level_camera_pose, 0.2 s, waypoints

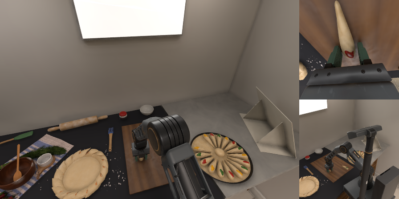R -52 716 485, -1 100 -1, 98 1 19, 44. Base. Camera 739, 0 54 84, 100 0 0
R487679371499600499598501519044 B500500500

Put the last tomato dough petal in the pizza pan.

R487679371499600499598501519027
